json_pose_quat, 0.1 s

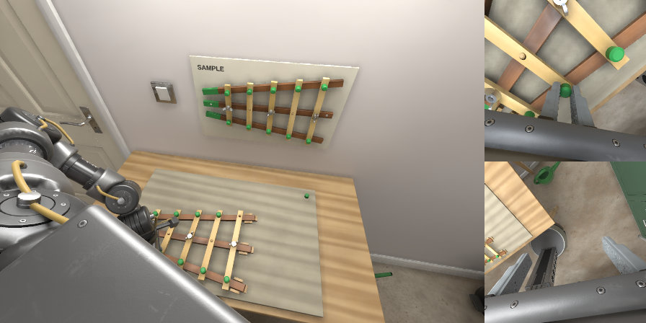R 453 -358 539, 0 0 -100, 0 -100 0, 110. L 198 426 48, 0 -1 -100, -64 -77 0, 17. Base. Head 33 47. Camera 117 43 782, 58 37 -73, 54 -84 0
{"right": {"position": [0.453, -0.358, 0.539], "rotation": [0.000, -1.000, 0.000, 0.000], "gripper": 0.110}, "left": {"position": [0.198, 0.426, 0.048], "rotation": [0.002, 0.941, -0.340, 0.003], "gripper": 0.017}, "base": [0.000, 0.000, 0.000], "head": [0.571, 0.813]}

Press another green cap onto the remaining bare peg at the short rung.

{"left": {"position": [0.198, 0.426, 0.051], "rotation": [0.001, 0.941, -0.340, 0.004], "gripper": 0.000}}
